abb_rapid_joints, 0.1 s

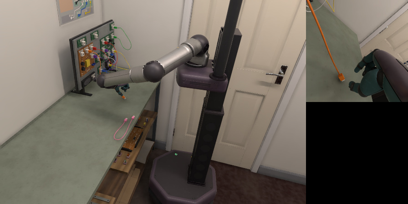R joints -55 100 -67 73 -145 -81 -74, 488 8 915, -23 -29 -93, -31 -89 35, 13, tips 15 27 125, 15 67 126, 6 44 74, -10 40 66, -21 38 59. Torso joints 866. Base. Camera 120 1258 1667, 11 -84 -53, -98 -17 7
MoveAbsJ [-55.1,100.4,-67.0,72.6,-144.8,-81.1,-73.7], vmax, fine, tool0;
g_MoveTo 13.1;
Set_thumb [14.9,27.1,124.7];
Set_index [15.5,66.8,125.5];
Set_middle [6.0,43.7,73.8];
Set_ring [-10.3,40.3,65.6];
Set_little [-21.5,38.4,59.1];
Set_torso [865.7];
Set_base [0.0,0.0,0.0];

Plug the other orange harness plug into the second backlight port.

MoveAbsJ [-55.0,102.0,-67.6,71.9,-144.2,-81.5,-73.7], vmax, fine, tool0;
g_MoveTo 13.6;
Set_thumb [15.0,27.1,124.8];
Set_index [15.4,66.4,125.5];
Set_middle [5.9,43.8,74.1];
Set_ring [-10.3,41.1,65.7];
Set_little [-20.6,38.7,58.8];
